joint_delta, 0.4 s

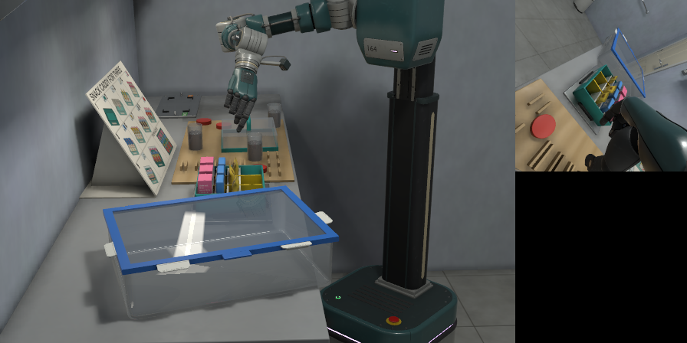R joints 71 49 -74 110 57 -62 5, 574 -108 144, 24 -23 -94, 62 78 -3, 34, tips 15 13 124, 15 80 125, 7 43 74, -10 40 66, -21 39 60. Torso joints 684. Base. Camera 1830 1192 644, -67 -66 -33, -70 72 -2

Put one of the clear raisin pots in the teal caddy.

R465651557509778540351501t500500500i500500500m500500500r500500500l500500500 B500500500
